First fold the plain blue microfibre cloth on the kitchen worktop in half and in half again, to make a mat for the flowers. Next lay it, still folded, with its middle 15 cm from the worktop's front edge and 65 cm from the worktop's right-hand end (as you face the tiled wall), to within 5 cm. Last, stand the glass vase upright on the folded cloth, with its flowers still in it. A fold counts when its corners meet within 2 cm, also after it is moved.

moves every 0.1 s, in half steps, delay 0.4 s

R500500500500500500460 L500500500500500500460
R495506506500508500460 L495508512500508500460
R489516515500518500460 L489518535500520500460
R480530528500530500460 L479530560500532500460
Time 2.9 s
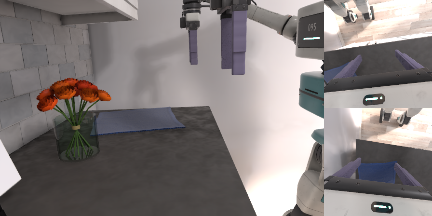C513 R530515503500600500492500400128e587460551 L540514396500600500493500400128e585458338

R473538536500542500460 L471542581500544500460
R469544543500550500460 L468548593500552500460e444508571
R468546545500552500461 L468552597500556500460e446510579
R466550547500554500500 L466552599500556502460
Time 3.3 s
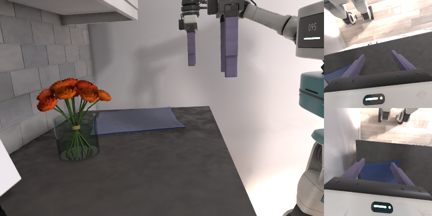C513 R529517505500600500483500401089e587460551 L538516401500600500482500402091e583459340

R464550547500556500500 L464552599502556502466
R466548545500556500500 L464552599502556502500
R467546543500554502500 L466552597500558502500e464532593
R471546538500552502500 L469550591500554502500e473532590
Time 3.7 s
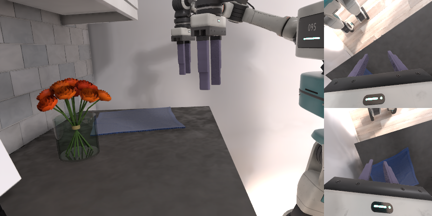C513 R522527514500600500448500415040e586464553 L531527421501600499446500416064e571460355

R473546538500548502500 L472546579502546502500e480534578
R473548534500538502500 L474548568502538502500e488534569
R473550532500530502500 L475550566500528504500
R475554534500528502500 L477552564500524506500
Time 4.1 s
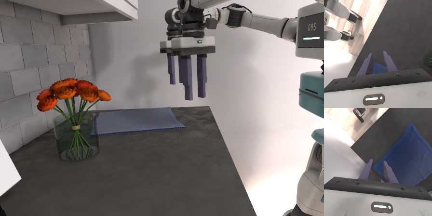C513 R514538524500600500417500444040e584470553 L523538443501600499416500446041e561467375

R477556532500526504500e492522499 L477554562500524506500
R480552526500522504500e494520498 L480550554500522504500
R484542521500520504500e496516498 L485540543500518504500
R489528515500514502500e498514498 L488524527500512504500
